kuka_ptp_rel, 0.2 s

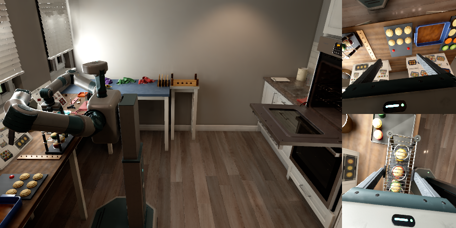R joints 104 39 -98 124 99 -100 -5, 486 -215 212, 0 -25 -97, -100 1 0, 110. L joints 146 55 -121 132 -74 77 -110, 479 272 356, 33 -1 -94, 1 100 -1, 126. Torso joints 748. Base. Camera -367 1487 1057, -1 -91 -42, -100 1 1

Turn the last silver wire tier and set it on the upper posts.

R: PTP_REL {A1 -0.50, A2 -0.04, A3 -0.24, A4 -0.05, A5 -0.62, A6 0.25, A7 0.01}
R: GRIP(93.8)
